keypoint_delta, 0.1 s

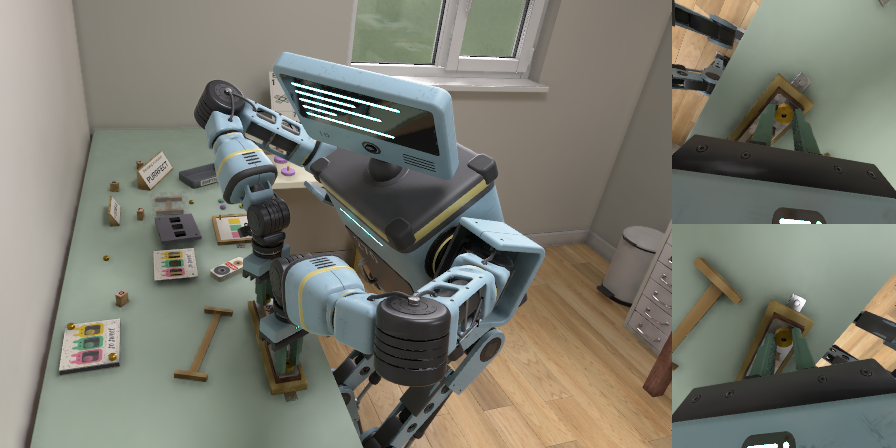R -89 752 988, 1 100 0, 53 -1 85, 23. L -22 751 781, 0 100 0, -71 0 -70, 25. Base. Camera 803, 5 48 87, 100 -10 0

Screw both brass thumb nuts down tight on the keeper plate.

R499502501502500505499500494 L500502500504500505494500495 B500500500
